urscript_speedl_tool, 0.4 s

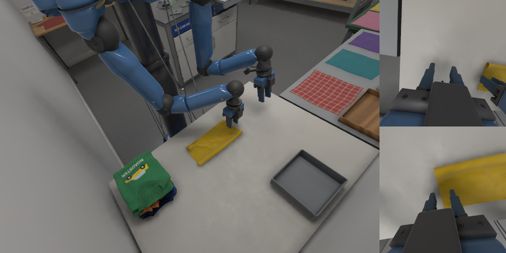R 98 761 595, -4 100 -2, -79 -4 -61, 36. L 271 694 688, 12 97 -22, -78 -5 -62, 39. Base. Camera 796, -13 78 61, 99 16 0

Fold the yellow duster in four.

speedl(in_tool([-0.004, -0.001, 0.009, 0.00, 0.00, -0.01]), a=5) # right
rq_move(159) # right
speedl(in_tool([0.001, 0.001, 0.001, 0.00, 0.00, 0.00]), a=5) # left
rq_move(148) # left
set_base([0.000, 0.000, 0.000])
